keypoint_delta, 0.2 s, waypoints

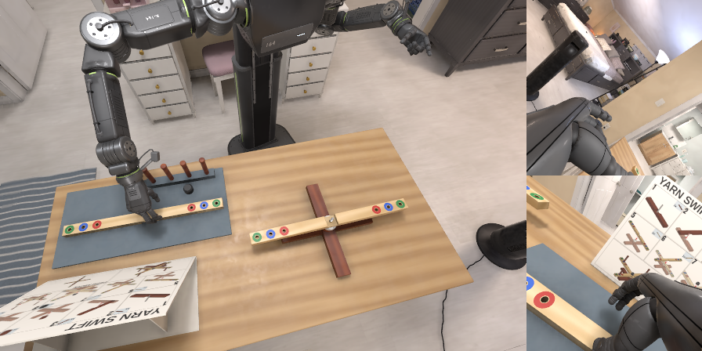R -311 688 265, 13 99 3, 20 0 -98, 46, tips 13 10 104, 20 68 106, 5 69 106, -8 33 55, -18 32 50. L 515 498 765, -36 -3 -93, -91 -19 36, 61, tips 13 11 103, 13 -89 104, 5 -37 62, -8 -34 56, -18 -33 50. Base. Camera 767, 1 88 48, 100 -1 0

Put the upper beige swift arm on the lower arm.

R475514501500500502502500494t500500500i500500500m500500500r500500500l500500499 L500500500504501498496499501t500500500i500500500m500500500r500500500l499500500 B500500500
